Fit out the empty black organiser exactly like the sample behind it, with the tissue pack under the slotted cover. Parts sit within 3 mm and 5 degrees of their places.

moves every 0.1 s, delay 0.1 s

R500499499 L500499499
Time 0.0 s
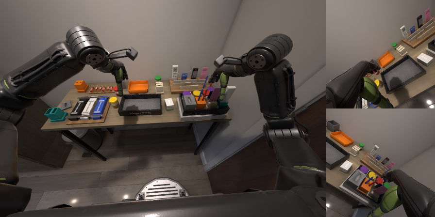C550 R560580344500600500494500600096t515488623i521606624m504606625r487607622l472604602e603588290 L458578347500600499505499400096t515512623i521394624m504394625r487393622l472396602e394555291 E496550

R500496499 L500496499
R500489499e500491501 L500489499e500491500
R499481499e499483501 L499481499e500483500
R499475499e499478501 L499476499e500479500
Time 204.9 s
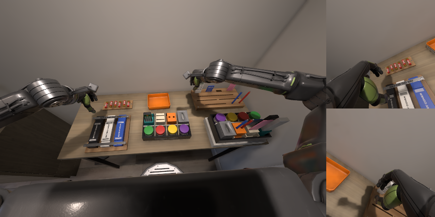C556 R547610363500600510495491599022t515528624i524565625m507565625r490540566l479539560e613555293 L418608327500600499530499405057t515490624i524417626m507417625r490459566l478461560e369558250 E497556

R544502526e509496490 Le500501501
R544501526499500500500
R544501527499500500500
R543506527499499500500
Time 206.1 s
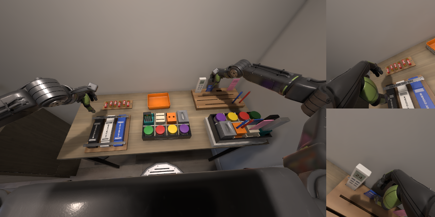C556 R586627387499600507493493600022t515528624i524565625m507565625r490540566l479539560e614559290 L418607327500600499530499405057t515490624i524417626m507417625r490459566l478461560e368557250 E497556

hold
hold
R500508500499500500500t500504500i500496500m500496500
R500517500i500498499m499498499r500500499
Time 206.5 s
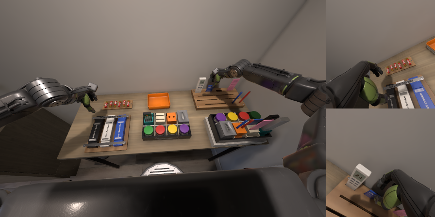C556 R586627387499600506493494600022t515528624i524565625m507565625r490540566l479539560e614559291 L418607327499600499530499405057t515490624i524417626m507417625r490459566l478461560e368557250 E497556

R500520500499500500500i500497500m500497500r499500500
R500516500t501505499i499497499m500497499r500500499l500500499
R500509499t500501501i500499501m500499501r500500501l500501500
Rt501506498i500498499m500498499r500500499l500500499
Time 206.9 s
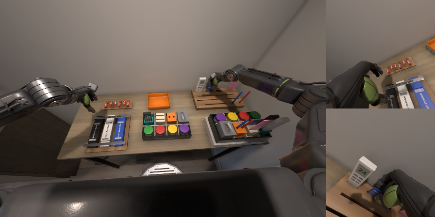C556 R586635387499600505493495600013t515533624i523561625m507561625r490540566l479539559e612563292 L418607327500600499530499405057t515490624i524417626m507417625r490459566l478461560e368557250 E497556

Rt500498500i500501500m500501500r500500501l500500501
Rt500498500i500501500
Rt499500501i500498501m500497501
hold
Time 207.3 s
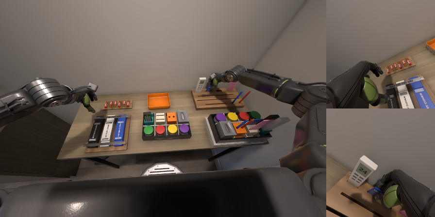C556 R586635387499600505493495600013t515533624i524561625m507562625r490540567l479539560e612563292 L418607327500600499530499405057t515490624i524417626m507417625r490459566l478461560e368557250 E497556

Rt500504500i500495500m500496500r500500499
Rt500504500i500494500m500495500
Rt500504500i500495500m500495500
Ri500494500m500495500
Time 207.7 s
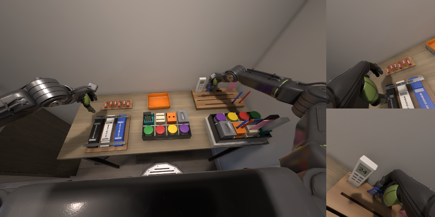C556 R586635387499600505493495600003t515537624i524555626m507556625r490540566l479539560e612563292 L418607327500600499530499405057t515490624i524417626m507417625r490459566l478461560e368557250 E497556

Rt500501500i500498500m500499500l500500499
Rt501506498i499497498m499498498r500500499
Rt501512495i498495497m499496497r500500497l501500497
Rt502514495i498494497m499494497
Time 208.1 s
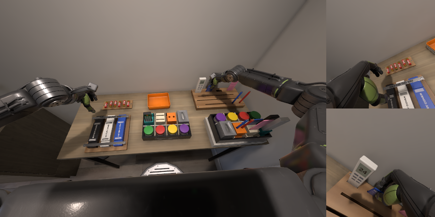C556 R586635387499600505493495600001t515538624i524554626m506554625r490540565l478539559e612563292 L418607327500600499530499405057t515490624i524417626m507417625r490459566l478461560e368557250 E497556

R500497499r500500497l501501497
R500490499i499493497r500500497l501500497
R500481499
R500475498r500500497l500500498
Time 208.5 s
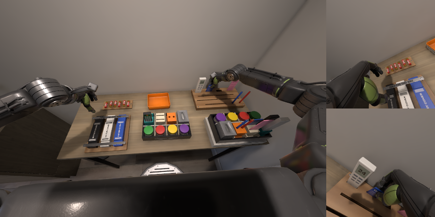C556 R586633387499600505493495600000t515539624i524553625m506554625r490540561l479539556e612562292 L418607327500600499530499405057t515490624i524417626m507417625r490459566l478461560e368557250 E497556

R499472498
R495465496t501513496i498493498r500501497l500500498
R489460491e506482495
R479462483l500501498e507481494
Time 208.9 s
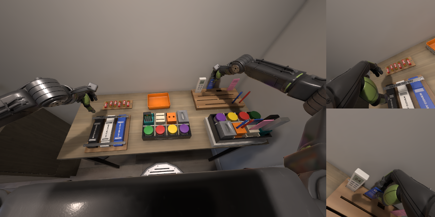C556 R584619386499600505493495600000t515539624i524553625m506554625r490540558l479539553e615558290 L418607327499600499530499405057t515490624i524417626m507417625r490459566l478461560e368557250 E497556

R468470475m500494497r499501498
R461483469
R457492468500501500500
R456498467r500502499l500501499
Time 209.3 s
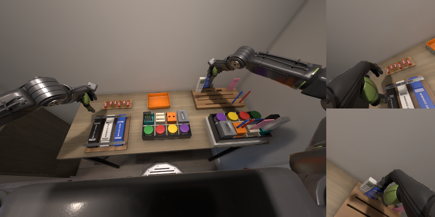C556 R569608375499600505493495600000t515539624i524553626m506554625r490541556l478540552e618551287 L418606327499600499530499405057t515490624i524417626m507417625r490459566l478461560e368557251 E497556

R457499468
R456500467e491498511
R456500466
R457499466500501500500
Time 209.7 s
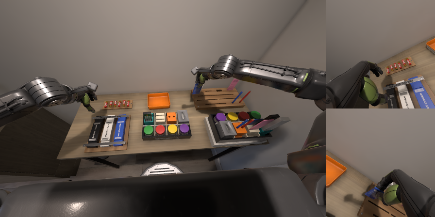C556 R550609361500600505494495600000t515539624i524553626m506554625r490543556l478541551e616552290 L418607327500600499530499405057t515490624i524417626m507417625r490459566l478461560e369557250 E497556

R457500467
R457500467
R457500467499500500500e472500524
R457500467e464498526
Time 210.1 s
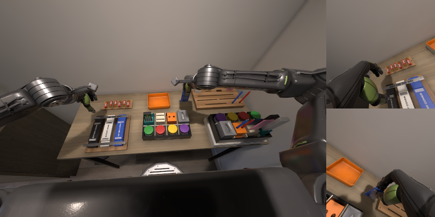C556 R530609347500600505495495600000t515539624i524553626m506554625r490543556l478541551e608553298 L418607327500600499530499405057t515490624i524417626m507417625r490459566l478461560e369557251 E497556

R457499467499501500500
R457499467
R457500467
R460501469
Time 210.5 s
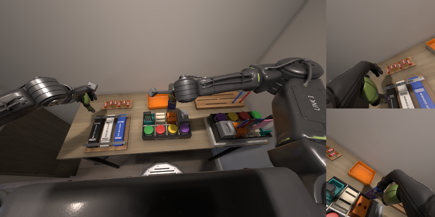C556 R510609332500600504496496600000t515539624i524553626m506554625r490543556l478541551e591553309 L418606327500600499530499405057t515490624i524417626m507417625r490459566l478461560e369557251 E497556

R466503473e454505513
R479509482500501500500
R492514492
R499512497
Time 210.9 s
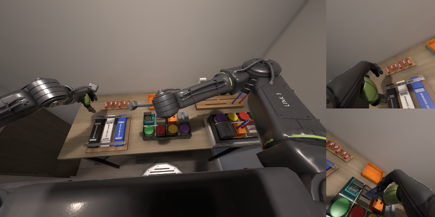C556 R498613323501600504497496600000t515539624i524553626m506554625r490543556l478541551e574557316 L419608327500600499530499405057t515490624i524417626m507417625r490459566l478461560e369557251 E497556

hold
hold
hold
R501501499
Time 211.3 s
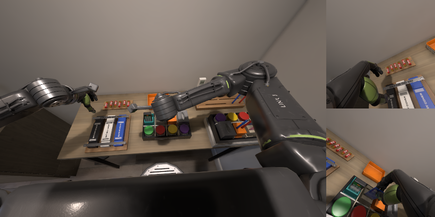C556 R497615323500600504497496600000t515539624i524553626m506554625r490543556l478541551e572559316 L419607327500600499530499405057t515490624i524417626m507417625r490459566l478461560e369557251 E497556

R502504500500501501500
R503504500
R502503499500501501500
R501504499
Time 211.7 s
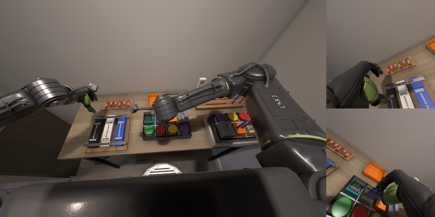C556 R498617323499600504498496600000t515539624i524553626m506554625r490543556l478541551e573560315 L419608327500600499530499405057t515490624i524417626m507417625r490459566l478461560e369557251 E497556

R501504499
R501502499
hold
hold
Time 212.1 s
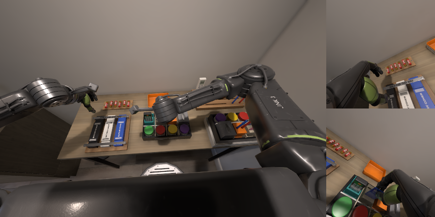C556 R498619323499600504498496600000t515539624i524553626m506554625r490543556l478541551e573562315 L418607327500600499530499405057t515490624i524417626m507417625r490459566l478461560e369557251 E497556

hold
hold
hold
R502499499
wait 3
R501504501498500500500
R501509502497500500500
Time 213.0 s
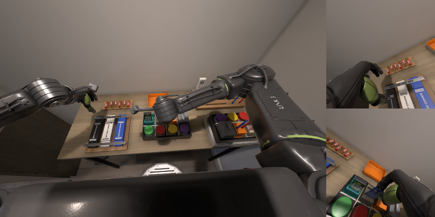C556 R498619323499600504498496600000t515539624i524553626m506554625r490543556l478541551e573562315 L418607327500600499530499405057t515490624i524417626m507417625r490459566l478461560e369557251 E497556

R501513501
R501515499
R501510498e497504500
hold
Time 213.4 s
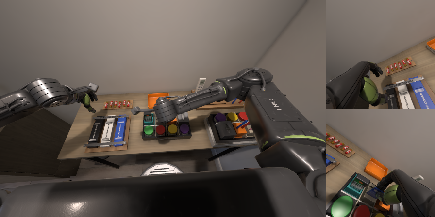C556 R498625323499600501498499600000t515539624i524553626m506554625r490543556l478541551e573565314 L418607327500600499530499405057t515490624i524417626m507417625r490459566l478461560e369557251 E497556

R501500499
hold
Rt501510496i499495498m500496498
Rt500503499i500498499m500499499
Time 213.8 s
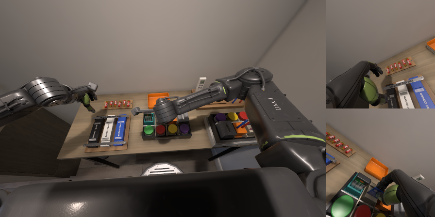C556 R498624324499600501498499600000t515539624i524553626m506554625r490543556l478541551e573564315 L418607327500600499530499405057t515490624i524417626m507417625r490459566l478461560e369557251 E497556

Rt500499500i500501500m500501500
Rt500497500i500503500m500503500
Rt500495500i500505500m500505500
Rt500490500i500511500m500510500r500498504l500500503
Rt500493500i500509500m500508500r500499504l500499503
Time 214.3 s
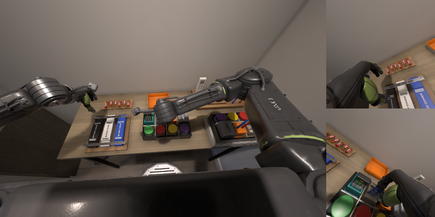C556 R498625324499600501498499600005t515536624i524556625m506557625r490543556l478541551e573564315 L419607327500600499530499405057t515490624i524417626m507417625r490459566l478461560e369557251 E497556

Rr500498507l501498506
Ri500501500r500500504l501499503
Rr500500504l500500503
R501497499r500500502l500500502
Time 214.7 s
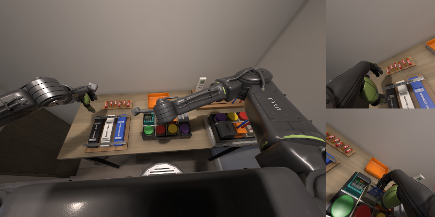C556 R498625324499600501498499600020t515529624i524565625m506565625r490541562l479540556e573564315 L419607327500600499530499405057t515490624i524417626m507417625r490459566l478461560e369557251 E497556

R501488499r500500502
R503479500
R512477503r500499501l501500501
R524480506r500499501
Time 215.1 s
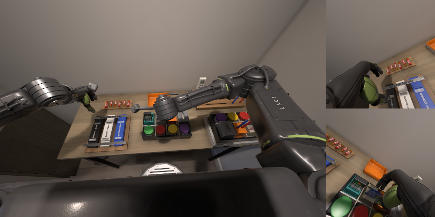C556 R499619324499600501498499600021t515529624i524564625m506565625r490541565l478540558e574562315 L419607327500600499530499405057t515490624i524417626m507417625r490459566l478461560e369557251 E497556

R539487510500499500500e542486487
R549493514r500500501l500499501e552486480
R553496515e555490473 Le500500500
R553496514e552493468
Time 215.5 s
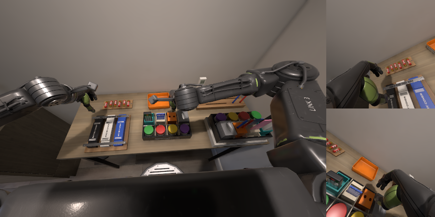C556 R514614328499600501498499600021t515529624i524564625m506565625r490540566l479539559e591555309 L419606327500600499530499405057t515490624i524417626m507417625r490459566l478461560e369557251 E497556

R552495515e549493464 Le500498500
R552497515500499500500e545496460
R553496516e540494458
R553498515
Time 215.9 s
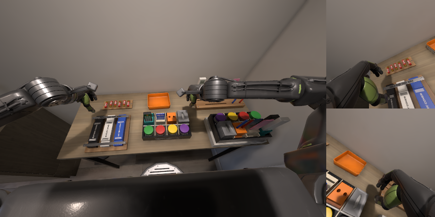C556 R537613335499600501497499600021t515529624i524564625m506565625r490540566l479539560e613553293 L418607327500600499530499405057t515490624i524417626m507417625r490459566l478461560e369557250 E497556

R552496515
R552496515500499499500
R552496515
R551496515
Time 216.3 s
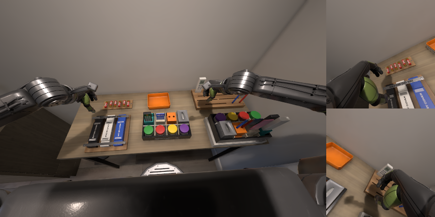C556 R560612342499600501496499600021t515529624i524564625m506565625r490540566l479539560e626552275 L418607327500600499530499405057t515490624i524417626m507417625r490459566l478461560e368557251 E497556

R552496516
R552496516
R552496515500499500500
R552496515
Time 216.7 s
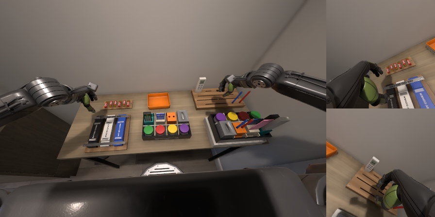C556 R586610350499600501496499600021t515529624i524564625m506565625r490540566l479539560e631552263 L418607327500600499530499405057t515490624i524417626m507417625r490459566l478461560e368557251 E497556

R552496515501499500500
R551496515
R550497515
R546499514500499500500e498497506 Le499500500
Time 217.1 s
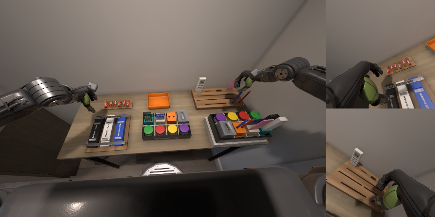C556 R609609357498600502495498600021t515529624i524564625m506565625r490540566l479539560e632552259 L418607327499600499530499405057t515490624i524417626m507417625r490459566l478461560e368557251 E497556

R530508508
R513515503
R503512499
hold
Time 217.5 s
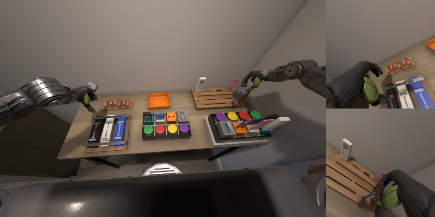C556 R620612361498600502494498600021t515529624i524564625m506565625r490540566l479539560e631552261 L418607327499600499530499405057t515490624i524417626m507417625r490459566l478461560e368557251 E497556

hold
R499499499
R499500500
R500506502498500500500
